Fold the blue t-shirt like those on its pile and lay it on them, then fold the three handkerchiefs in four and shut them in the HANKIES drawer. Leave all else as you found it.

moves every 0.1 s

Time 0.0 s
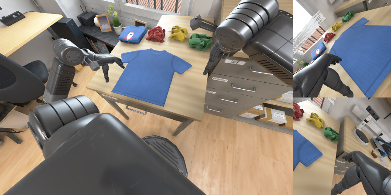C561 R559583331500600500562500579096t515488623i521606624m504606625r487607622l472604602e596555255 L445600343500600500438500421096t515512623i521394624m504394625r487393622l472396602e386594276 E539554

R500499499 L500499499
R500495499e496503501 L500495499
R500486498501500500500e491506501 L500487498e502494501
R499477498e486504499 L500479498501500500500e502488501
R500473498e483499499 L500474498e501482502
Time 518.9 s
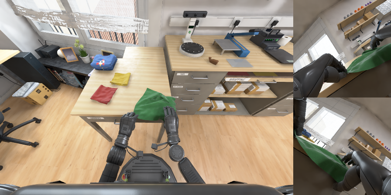C552 R528643324495558581500419559076t515501624i521592625m504593625r488593622l472593608e571628204 L483637318522557579488582444000t515459625i523449626m504452625r488453622l472451609e447624193 E500549

R501500492t500499500i500501500m500501500r500501500l500502499 L500499501
R503502483t500498500i500502500m500502500r500502500l500503499
R503503483500501500500t500497500i500503500m500503500r500503500l500504498 L500498501
R502504489 L500497501
R501505495 L500496502
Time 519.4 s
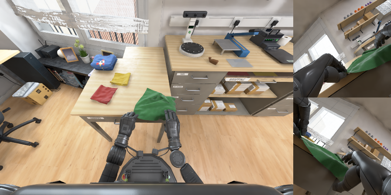C552 R529644318496558581500419558081t515499624i521595625m504595625r487595622l473594607e574625200 L483636319522557579488582444000t515459625i523449626m504452625r488453622l472451609e447624194 E500549

R500507499 L500497502
R500509501l499503499 L500497501
R500509501500500499500 L500497501
R500505500
R499502501 L499498502
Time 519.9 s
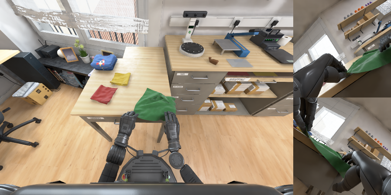C552 R530648317497558581500419558083t515498624i521596625m504596625r487596622l472596607e576625201 L483635319522557579488582444000t515459625i523449626m504452625r488453622l472451609e447624194 E500549

R499501503 L498498503
R498501506 L498498505499500500500
R497501508m499498501 L498499508
R496500510499500500500i501498501 L497498509499500500500
R496500511 L497498510499500500500
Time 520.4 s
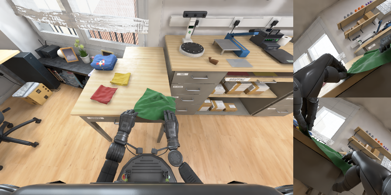C552 R529648320497558581500419558084t515498624i521596625m504597625r487596622l472596606e574626203 L482634321522558578488581443000t515459625i523449626m504452625r488453622l472451609e444626197 E500549

R496501511m500497500 L497498510499500500500
R496501511m500497500 L497498510498500500500
R497501510i500497500 L497498510
R498501509m500496500 L497498508499500501500
R498501507 L498499506
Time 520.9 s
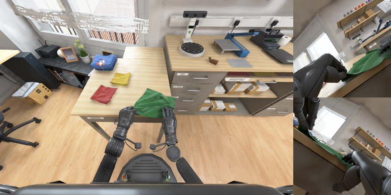C552 R527648325497558581500419558083t515498624i521596625m504596625r487596622l472596606e570628206 L481633326522560577488580442000t515459625i523449626m504452625r488453622l472451609e441628202 E500549

R499501505
R500500502m501497501 L500500502
R500493500i500498501e500499497
R500486498t500502500i500498500r500498500l500498501e502498496
R501486496t500506501i500497501m500499500r500493500l500495502e504497495
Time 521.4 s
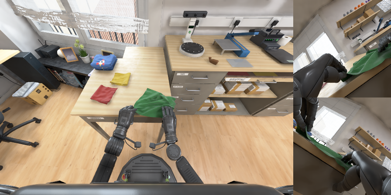C552 R527645325497559581500419559080t515498624i521593626m504593626r487595622l472596607e570628206 L481633327522560577487580441000t515459625i523449626m504452625r488453622l472451609e441629203 E500549

R503492494t500503500i500500499m500499499r500499500l500498501
R505495491500500501500t500504500i500499500r500496500l500496502
R507496489500499501500t500508500i500497500m500498499r500497500
R508498485t500499500i500499500m499500500r500498500l500499500
R509498484t500505500i500496500m500497500r500495500l500496501
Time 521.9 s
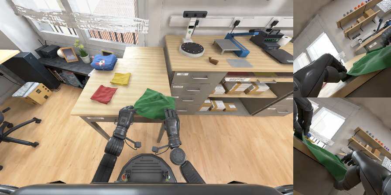C552 R529643320495559581500419559069t515506625i521590626m504591625r488589622l472591609e575626201 L481633327522560577487580441000t515459625i523449626m504452625r488453622l472451609e441629203 E500549

R505499490t500497500i500500499m500499501r500502500l500502499
R502499497l501500500
R500500501i500501500
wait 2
Rl500501500
hold
Rl500502500
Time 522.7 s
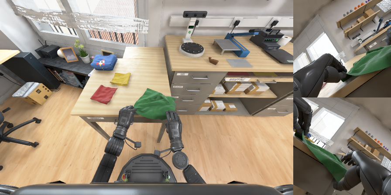C552 R531642317495559581500419559072t515504625i521590625m504590626r487591622l473592608e577624199 L481633327522560577487580441000t515459625i523449626m504452625r488453622l472451609e441629203 E500549

hold
hold
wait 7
R498502500501501500500
R497505499503503500500
R496507499504504500500
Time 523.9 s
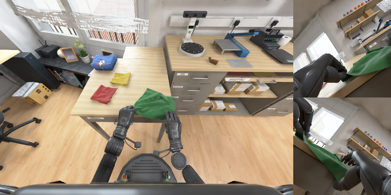C552 R530643317497557582501418557072t515504625i521590625m504590626r487591622l473591609e576624200 L481633327522560577487580441000t515459625i523449626m504452625r488453622l472451609e441629203 E500549

R495506499505505500500
R495503502504504500500
R496501506503503500500
R498500513502502500500
R499501517502502499500
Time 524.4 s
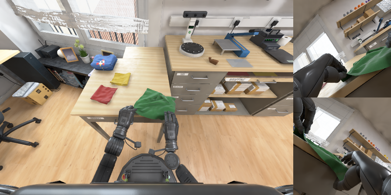C552 R529645319502551586505414551072t515504625i521590625m504590626r487591622l473591609e573627203 L481633327522560577487580441000t515459625i523449626m504452625r488453622l472451609e441629203 E500549

R499500518
R499500515501501500500t500501500i500498500m500498500r500498500l499499500
R500498508m500500499r500497500
R500498502t500507500i500496500m500498499r500495500l499497500
R500497499t500503500i500496500m500496500r500497500
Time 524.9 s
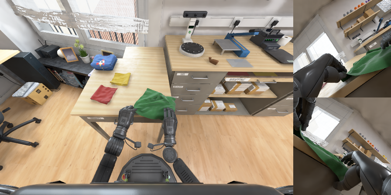C552 R529645324504550587505413549068t515505625i521588625m504589625r488588622l473586610e571629207 L481633327522560577487580441000t515459625i523449626m504452625r488453622l472451609e441629203 E500549

R500496499t500503500i500495500m500495500r500496500l499500499
R500496498t500503500i500496500m500495500r500496500l499502499
R500496498i500495500m500495500r500495500
R500496497i500496500m500495500r500495500l499503498
R500495496t500503500i500495500m500495500r500495500l499500498
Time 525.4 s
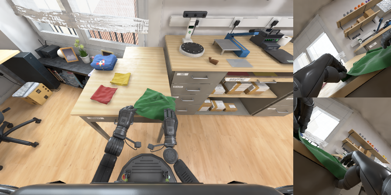C552 R529643323504550587505413549056t515510625i521581625m504582625r488582622l473583611e571628206 L481633327522560577487580441000t515459625i523449626m504452625r488453622l472451609e441629203 E500549

R501495496499500500500t500503500i500496500m500495500r500495500l499508498
R501495496t500506500i500495500m500495500r500495500l500507498
R500495495499500500500t500504500i500496500m500495500r500496500
R500495495499500500500t500506500i500495500m500495500r500494500
R500494496499500500500i500496500m500496500
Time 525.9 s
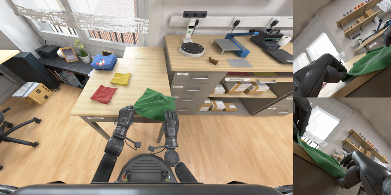C552 R529640320504551586505414551043t515516625i521574625m504574625r488575622l473590609e570627202 L481633327522560577487580441000t515459625i523449626m504452625r488453622l472451609e441629203 E500549

R500494497499499500500t500505500i500495500m500495500r500494500
R500495497498499500500t500505500i500496500m500496500
R501496498498499500500t500505500i500495500m500495500r500495500
R501496498499499500500t500505500i500496500m500496500
R500497499499499500500t500505500i500495500m500495500r500495500
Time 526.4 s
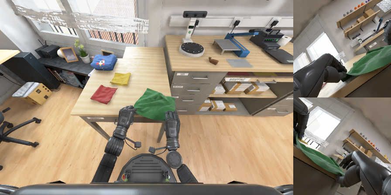C552 R529638318502553585504415553029t516523625i521567625m504567625r488567622l473590609e570626199 L481633327522560577487580441000t515459625i523449626m504452625r488453622l472451609e441629203 E500549

R500497499498499500500t499505500i500496500m500496500
R500497500t499505500i500495500m500495500r500494500
R500498500498499501500t500505500i500495500m500495500
R500498500t500505500i500495500m500495500r500494499e503499498
R501499499499499500500t500506500i500496500m500496500
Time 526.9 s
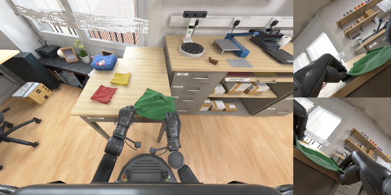C552 R529637317501556583504417555014t515531625i521560626m504560625r488560622l473590609e570625197 L481633327522560577487580441000t515459625i523449626m504452625r488453622l472451609e441629203 E500549

R500500499499499500500t500505500i500494500m500495500r500495500
R500501499498499500500t500505500i500494500m500495500r500495500
Rt500506500i500494500m500495500
R500500500t500506500i500494500m500495500r500495500
Rt500506500i500494499m500495500r500495500
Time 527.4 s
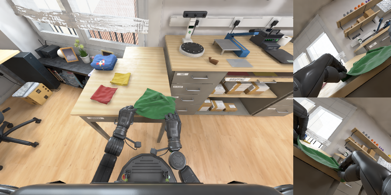C552 R529637317500557582503418557000t515538625i521553626m504553626r488553622l472590609e570624197 L481633327522560577487580441000t515459625i523449626m504452625r488453622l472451609e441629203 E500549

Rt500508499i500494498m500495500r500495500
Rt500507499i500496499r500495500
Rt501512495i499492497m500497498
Rt502519492i498488495m500496497
Rt502525490i498485494m500495497l500499500
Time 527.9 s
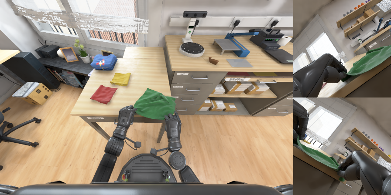C552 R529637317500557582503418557000t515539625i521551626m504550625r488547622l472590609e570624197 L481633327522560577487580441000t515459625i523449626m504452625r488453622l472451609e441629203 E500549

Rm500495497
hold
Rl500499500
Rl500498501
hold
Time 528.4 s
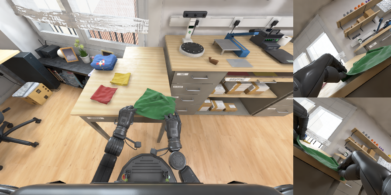C552 R529637317500557582503418557000t514541625i523551626m504550625r488547622l472588609e570624197 L481633327522560577487580441000t515459625i523449626m504452625r488453622l472451609e441629203 E500549

hold
Rl500501500
Rl500502499
hold
hold
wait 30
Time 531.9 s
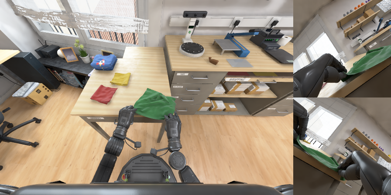C552 R529637317500557582503418557000t514541625i523551626m504550625r488546622l472587610e570624197 L481633327522560577487580441000t515459625i523449626m504452625r488453622l472451609e441629203 E500549

hold
hold
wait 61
Re495499496
Re488498492
Re483498490
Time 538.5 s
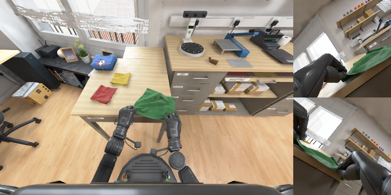C552 R529637317500557582503418557000t514541625i523551626m504550625r488546622l472588610e568624195 L481633327522560577487580441000t515459625i523449626m504452625r488453622l472451609e441629203 E500549

R500500501500497500500
R500500501501493500500e512498500 L500499501
R502499501502489500500
R503498501502485501500 L501499501
R504497502503483501500 L501498501
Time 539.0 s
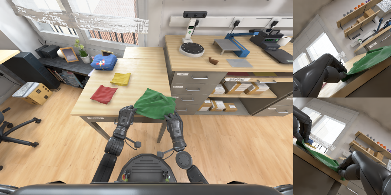C552 R529637317484555582494416554000t514541625i523551626m503550625r488546622l472588610e576623197 L481633327522560577487580441000t515459625i523449626m504452625r488453622l472451609e441629203 E500549

R504497503503483501500 L501497501
R504496503503483501500 L501497501
R503495503502482501500 L501497501
R503494504502482501500 L501496501
R504494505503483501500 L501495501
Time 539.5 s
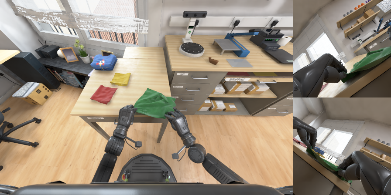C552 R530634318458550576479413545000t513542625i523551626m503550625r488546622l472588610e606614215 L481631327522560577487580441000t515459625i523449626m504452625r488453622l472451609e441629203 E500549

R504492506501487500500 L501494501498500500500
R503489506496494498500 L501491502497500500500
R501486506494500497500 L500488503496500501500
R499484506495502497500 L500488503496500501500
R496481508496502498500e456530467 L501487504497500501500
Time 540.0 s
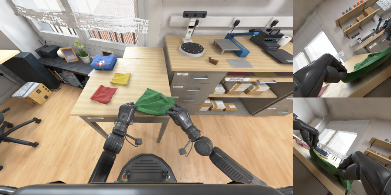C552 R531628321455556570473417549000t513542625i523551626m503550625r488546622l472588610e611611218 L482626327521564574486576437000t515459625i523449626m504452625r488453622l472451609e438630207 E500549

R500481509496503498500e426542458 L502486504497499501500
R504480509495504497500 L502482505496499501500
R506481511493505495500 L502479506496500501500e493505523
R504476513493505495500e442522510 L502476508496500501500e487505531
R503473516492505495500e464517526 L503474510495500501500e487505538
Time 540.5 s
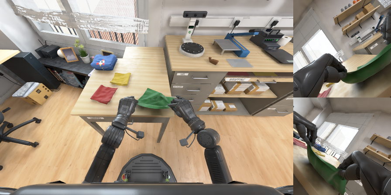C552 R534617326464566567472425559000t513542625i523551626m503551625r488546622l472588610e574628208 L484616330519570569485572432000t515459625i523449626m504452625r488453622l472451609e436632217 E500549

R503472517492505496500e483513537 L503473510494500502500e490504545
R504471517492505496500e497509544 L503472511493499502500e492502551
R504470518492505496500e508505550 L503472513493499502500e492498558
R503469519493505497500e511501556 L504471515493500502500e491492565
R502469520493505497500e505499561 L503471517493500503500e491486569
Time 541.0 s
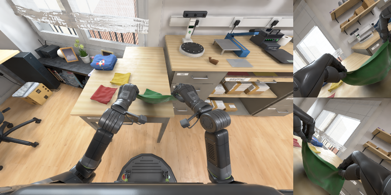C553 R536601335475576559473435572000t513542625i523551626m503551625r488546622l472588610e572632231 L485601336516578561483563424000t515458625i523449626m504452625r488453622l472451609e430632245 E500549

R502470520492505496500e503494563 L503470519493499502500e493480568
R502470520492504496500e511486565 L502470519493499502500e495474565
R502470521493504496500e511481563 L502471519493500503500e499471559
R502472521493505497500 L502472519493500502500e499469553
R501472520493505497500 L502472519494500502500e500468547
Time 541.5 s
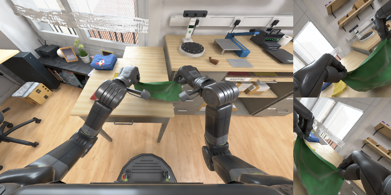C553 R537587345484585550476447582000t513542625i523551626m503551625r488546622l472588610e574625264 L486587345512585551482552416000t515458625i523449626m504452625r488453622l472451609e428619277 E500549

R500474519494503497500 L501475518495499502500e498467540
R500475518496502498500 L501476518495500501500e500470533
R501477517496502499500 L500477517496500501500e501472527
R501477517496502499500 L501477517496500501500e499471525
R500477518497502499500e501474529 L501477518497500500500e499471523
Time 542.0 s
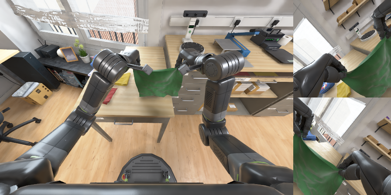C553 R538575355489590543478456587000t513542625i523551626m503551625r488546622l472588610e572613284 L487575355509590543481544412000t515458625i523449626m504452625r488453622l472451609e428603294 E500549

R499478518497502499500e508472526 L500478518497500500500
R500479518497502499500e508472523 L500479517496500501500e503476517
R501480518497502499500 L500479518496500501500e499471517
R500484515497502499500 L500483516497500501500e497475513
R499486512497501499500 L499487513498500500500e500482509
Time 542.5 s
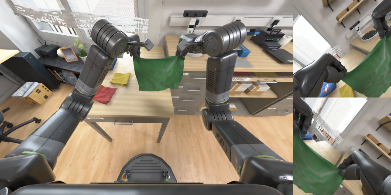C553 R538566364492592537481462590000t513542625i523551626m503551626r488546622l472588610e573599296 L487566364508593537481538410000t515458625i523449626m504452625r488453622l472451609e428589303 E500549

R499491507 L499491507
hold
R500498499
L500499499500500500500
hold
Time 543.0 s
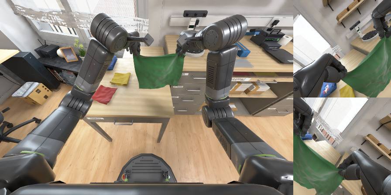C553 R538564365492593537480463591000t513542625i523551626m503551626r488546622l472588610e572596298 L487565366508593536480537409000t515458625i523449626m504452625r488453622l472451609e429586304 E500549

hold
hold
hold
R499498497 L499498498
hold
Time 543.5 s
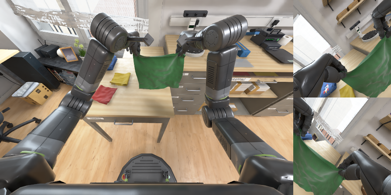C553 R538564365492593537480463591000t513542625i523551626m503551626r488546622l472588610e573596298 L487564365508593536480537409000t515458625i523449626m504452625r488453622l472451609e429586304 E500549

L499498498
hold
R500499499
hold
hold
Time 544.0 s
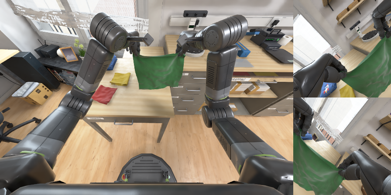C553 R538564365492593537480463591000t513542625i523551626m503551626r488546622l472588610e573596298 L487564365508593536480537409000t515458625i523449626m504452625r488453622l472451609e429586304 E500549

hold
hold
hold
hold
hold
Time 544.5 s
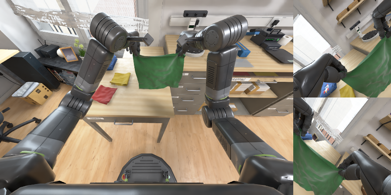C553 R538564365492593537480463591000t513542625i523551626m503551626r488546622l472588610e573596298 L487564365508593536480537409000t515458625i523449626m504452625r488453622l472451609e429586304 E500549

hold
hold
hold
hold
B502500500
B511501500
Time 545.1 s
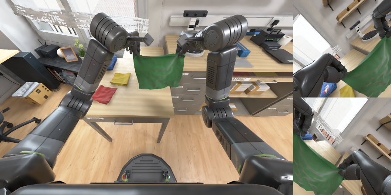C553 R538564365492593537480462591000t513542625i523551626m503551626r488546622l472588610e573596298 L487564365508593537480537409000t515458625i523449626m504452625r488453622l472451609e429586305 E500549

B526502499
B539503498
B546504498
B547504499
B541503499
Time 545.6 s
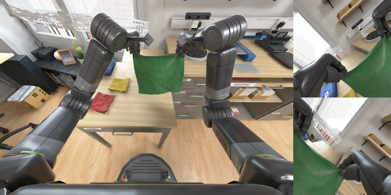C553 R538565365493593536480463591000t513542625i523551626m503551626r488546622l472588610e573596297 L487565365508593536481537409000t515458625i523449626m504452625r488453622l472451609e429586304 E500549

B530502499
B516501499
hold
hold
hold
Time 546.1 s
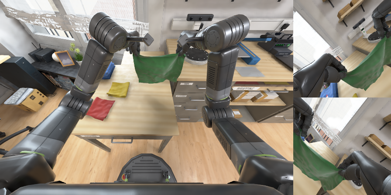C553 R538564364492593537480462590000t513542625i523551626m503551626r488546622l472588610e573596298 L487564364508593537480538410000t515458625i523449626m504452625r488453622l472451609e429586304 E500549

hold
hold
hold
hold
hold
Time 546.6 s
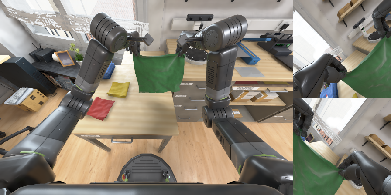C553 R538564365492593537480463591000t513542625i523551626m503551626r488546622l472588610e573596298 L487564365508593536480537409000t515458625i523449626m504452625r488453622l472451609e429586304 E500549

hold
hold
hold
hold
R500499499
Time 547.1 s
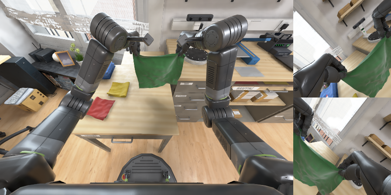C553 R538564365492593537480463591000t513542625i523551626m503551626r488546622l472588610e573596298 L487564365508593536480537409000t515458625i523449626m504452625r488453622l472451609e429586304 E500549

hold
hold
hold
hold
hold
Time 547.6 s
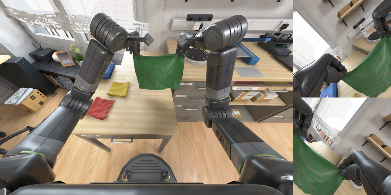C553 R538564365492593537480463591000t513542625i523551626m503551626r488546622l472588610e573596298 L487564365508593536480537409000t515458625i523449626m504452625r488453622l472451609e429586304 E500549

hold
hold
hold
hold
hold
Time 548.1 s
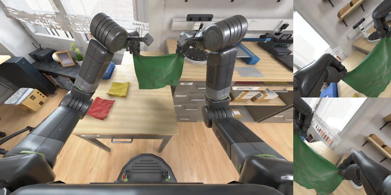C553 R538564365492593537480463591000t513542625i523551626m503551626r488546622l472588610e573596298 L487564365508593536480537409000t515458625i523449626m504452625r488453622l472451609e429586304 E500549

hold
hold
hold
R499504499 L499502499
R498509498 L498506499
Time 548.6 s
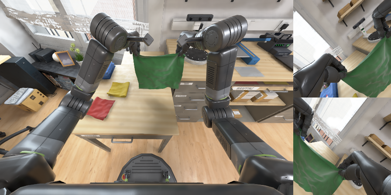C553 R538565365492593537480462591000t513542625i523551626m503551626r488546622l472588610e573597298 L487565365508593537480537409000t515458625i523449626m504452625r488453622l472451609e429586304 E500549

R498515498499500500500 L496511497
R498519497 L496513495499499500500
R498520496 L497515494
R498520495499500500500 L498516494
R499520494 L498517492499500501500
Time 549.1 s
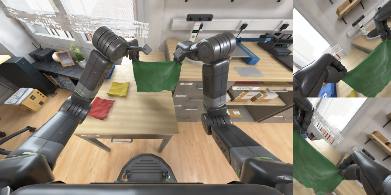C553 R537575364492593535480464591000t513542625i523551626m503551626r488546622l472588610e573604292 L486572363508593536481537409000t515458625i523449626m504452625r488453622l472451609e426592301 E500549

R499520491499499500500 L499518490498500501500
R500519487498500499500 L500518486
R500518484 L500519483498500500500
R499518481498500500500 L500519481498500500500
R500518480 L499519481498500501500
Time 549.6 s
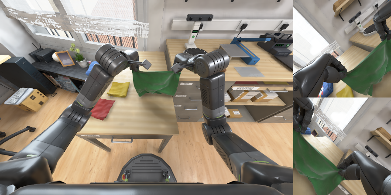C553 R537585357493594533480466592000t513542625i523551626m503551626r488546622l472588610e575612284 L485582356507594533481534408000t515458625i523449626m504452625r488453622l472451609e424599296 E500549

R500518480498499499500 L500519480498500501500
R500518480497499499500 L500519479498500501500
R500518479 L500519479497501500500
R500519478497500499500 L500519478497501500500
R500518478497500499500 L500518477497501501500
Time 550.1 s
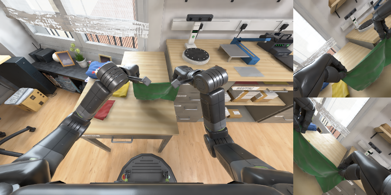C553 R537596346494595529479470593000t513542625i523551626m503551626r488546622l472588610e578619274 L485593346507595529480530407000t515458625i523449626m504452625r488453622l472451609e421606289 E500549

R500518477497499499500 L500518477497501501500
R500517477497499499500 L500517477
R500516477497499500500 L500516477497500501500
R499516477497499500500 L500516476497500501500e494507489
R500515477497499499500 L500515477497501501500
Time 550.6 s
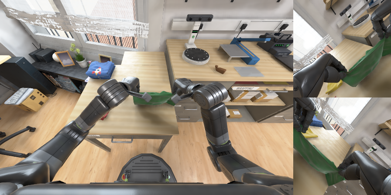C553 R537605335494597524477475594000t513542625i523551626m503551626r488546622l472588610e580624263 L485603334505597524479525406000t515458625i523449626m504452625r488453622l472451609e419612282 E500549

R500515477497499499500 L499515476497501501500
R500514477497500499500 L500514477496501501500
R500514476496500499500 L500514476496501501500
R500513477496499499500 L500513477497500501500
R499511481 L500511480497500501500
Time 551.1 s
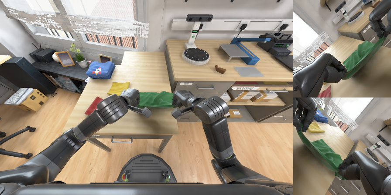C553 R537613322495598518476481595000t513542625i523551626m503551626r488546622l472588610e583627251 L485610321504598519477519405000t515458625i524449626m504452625r488453622l472451609e417616276 E500549

R499508488498500499500 L500507485
R500504494 L500503493
R500501499499500500500
L500500500
hold
